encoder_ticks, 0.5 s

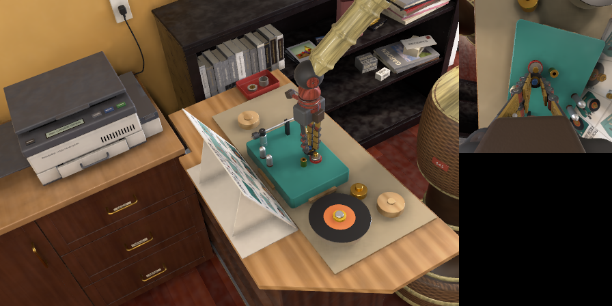R joints 26 17 32 88 0 41 -123, 551 -253 107, 1 -1 -100, 99 11 1, 22. Torso joints 269. Camera 1277 581 1207, -33 -63 -71, -81 57 -13
2344,2246,2414,3055,2047,2517,654,22,269

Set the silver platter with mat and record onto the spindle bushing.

2334,2233,2406,3059,2047,2533,664,34,269
